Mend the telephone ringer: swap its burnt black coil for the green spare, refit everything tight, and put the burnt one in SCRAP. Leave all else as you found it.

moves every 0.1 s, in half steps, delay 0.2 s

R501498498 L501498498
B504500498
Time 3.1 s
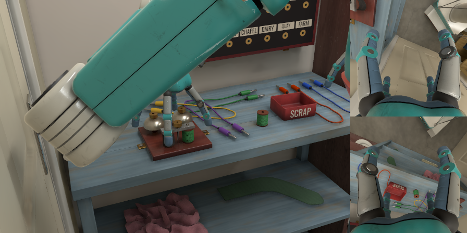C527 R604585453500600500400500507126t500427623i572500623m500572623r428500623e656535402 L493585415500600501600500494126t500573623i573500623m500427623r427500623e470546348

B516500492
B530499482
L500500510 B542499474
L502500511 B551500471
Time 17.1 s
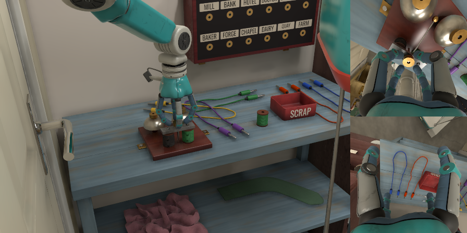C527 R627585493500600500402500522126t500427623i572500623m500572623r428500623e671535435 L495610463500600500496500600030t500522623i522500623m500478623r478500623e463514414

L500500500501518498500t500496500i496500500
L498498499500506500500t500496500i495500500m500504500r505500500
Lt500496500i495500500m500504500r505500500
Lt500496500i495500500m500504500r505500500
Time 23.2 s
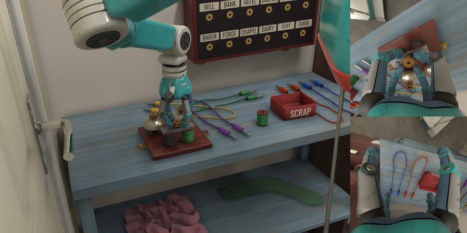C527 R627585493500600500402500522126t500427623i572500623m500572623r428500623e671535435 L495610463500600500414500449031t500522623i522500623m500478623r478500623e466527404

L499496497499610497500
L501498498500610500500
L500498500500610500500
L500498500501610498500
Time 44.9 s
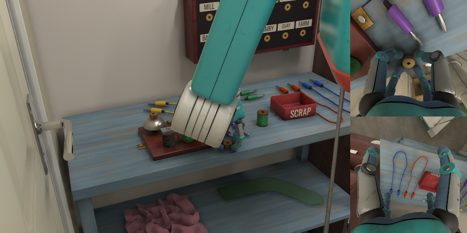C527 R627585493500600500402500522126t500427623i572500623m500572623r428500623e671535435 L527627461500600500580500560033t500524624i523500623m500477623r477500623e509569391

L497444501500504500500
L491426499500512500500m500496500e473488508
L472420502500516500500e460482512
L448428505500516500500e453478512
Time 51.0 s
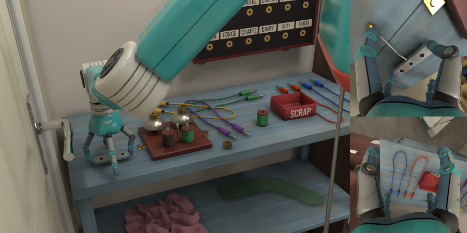C527 R627585493500600500402500522126t500427623i572500623m500572623r428500623e671535435 L452626449500600500595500532083t500550623i576500622m500454623r418500619e481551387

Lt500502500m500498500
Lt500503500m500497500r499500499
Lt500504500m500496500
Lt500508500i507500497m500490500r494500496
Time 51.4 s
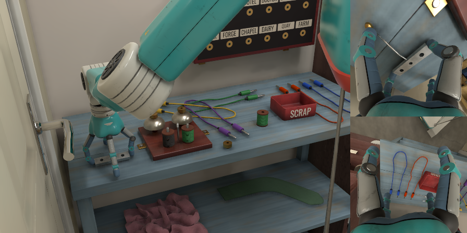C527 R627585493500600500402500522126t500427623i572500623m500572623r428500623e671535435 L451626450499600501595501532087t500552623i577500621m500452623r418500620e482552386

Lt500505500i510500494r490500493
Lt500502500i516500490r490500493
L500484500i514500490r492500494
L501460498i512500490m500499500r494500495
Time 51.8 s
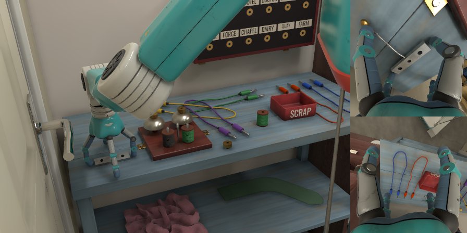C527 R627585493500600500402500522126t500427623i572500623m500572623r428500623e671535435 L452627450499600501595500532101t500559623i583500618m500444623r414500617e482552387

L499446497i505500496r496500496
L499448497i501500499
L500464500r497500497
L500484500r498500498
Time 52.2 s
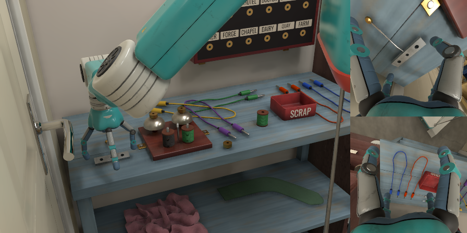C527 R627585493500600500402500522126t500427623i572500623m500572623r428500623e671535435 L452620449499600500595501532103t500558623i597500608m500442623r406500611e480550385

Lr498500498
hold
Lr498500498
Lt500501500i498500502m500499500r499500499
Lt500505501i492500507m500495501r504500503
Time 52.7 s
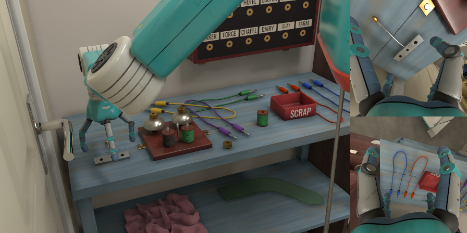C527 R627585493500600500402500522126t500427623i572500623m500572623r428500623e671535435 L452616449500600500595500532103t500558623i596500608m500442623r409500613e479548384

Lt500511500i484500511m500490500r512500507
Lt500512500i479500513m500488500r516500509
Lt500510499i483500509m500490499r513500506
Lr507500502
Li495500502m500498500r501500499
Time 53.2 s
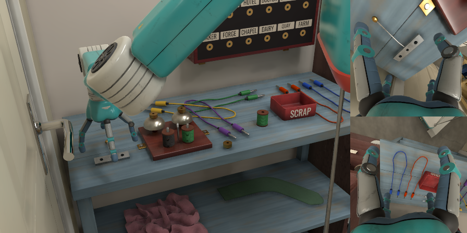C527 R627585493500600500402500522126t500427623i572500623m500572623r428500623e671535435 L452616450500600500595500532122t500568624i583500618m500433624r421500621e479548384

Lr498500498
Lt500498500i497500500m500502500r498500497
L504480501500508500500t500489500i489500500m500511500r506500497e490488493
L515456503500520500500t500488500i488500500m500512500r509500497e484478489
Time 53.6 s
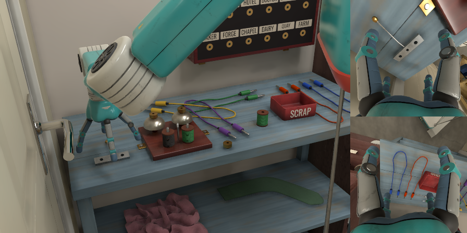C527 R627585493500600500402500522126t500427623i572500623m500572623r428500623e671535435 L452616450500600500595500532126t500573623i573500623m500427623r431500626e479548384

L539446510500532500500t500489500i488500500m500511500e485480490
L569450520501542498500t500492500i488500500m500511500r508500499
L590466528501548498500t500494500i488500500m500511500r510500500
L598484531500550500500t500495500i488500500m500511500r511500500
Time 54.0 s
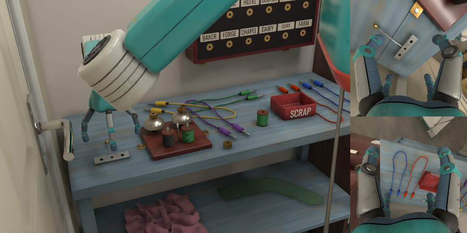C527 R627585493500600500402500522126t500427623i572500623m500572623r428500623e671535435 L456609451499600500598501518109t500561623i561500623m500439623r439500624e476545382

L596494530500550500500t500495500i488500500m500511500r511500500
L588496527498550499500t500493500i488500500m500511500r511500500
L569500520498542499500t500492500i488500500m500511500r511500500
L549504514501532498500t500492500i488500500m500512500r512500500
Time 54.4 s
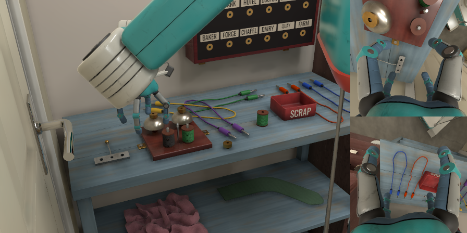C527 R627585493500600500402500522126t500427623i572500623m500572623r428500623e671535435 L477604457499600500598501480090t500554623i548500623m500451623r450500623e476545385

L529504508501520498500t500492500i488500500m500512500r512500500
L511500502t500492500i495500500m500511500r512500500
L502498501t500489500i495500500m500506500r506500500
L500498500500500500500t500488500i497500500m500505500r505500500
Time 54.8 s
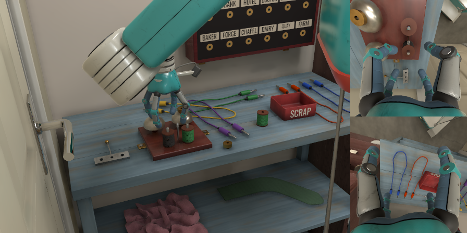C527 R627585493500600500402500522126t500427623i572500623m500572623r428500623e671535435 L488605461500600500590500456068t500545623i534500623m500464624r463500624e477546389

Lt500496499i497500499m500503499r503500499
Lt500493498i486500496m500514496r514500496
Lt500495500i499500500m500501500r501500500
L498504499t500491498i490500497m500510497r510500497
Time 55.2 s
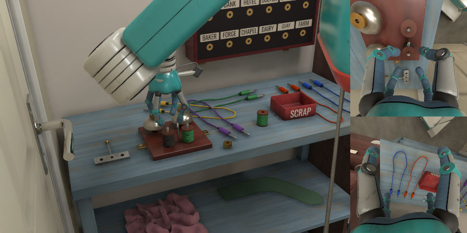C527 R627585493500600500402500522126t500427623i572500623m500572623r428500623e671535435 L489605461500600500590500456049t500533623i530500623m500471623r470500623e477547390

L498514499t500499501i505500502m500494502r495500502
L501522498t500500501m500495501
L501528498t500502501
L500528500
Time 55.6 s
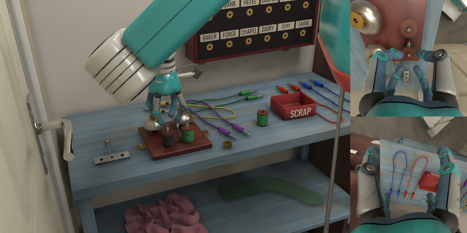C527 R627585493500600500402500522126t500427623i572500623m500572623r428500623e671535435 L488607461500600500590500456035t500527622i522500621m500478621r478500622e477547390

L499524497r498500500
L499520497i501500500
L500518500
L500512500
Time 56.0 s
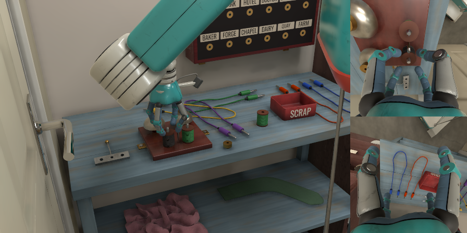C527 R627585493500600500402500522126t500427623i572500623m500572623r428500623e671535435 L489613461500600500590500456044t500529623i528500623m500472623r472500624e479549390

L500508500i499500500m500501500r501500500
L501504498t500495500i495500500m500505500r506500500
L501502498
Li495500500m500505500r506500500
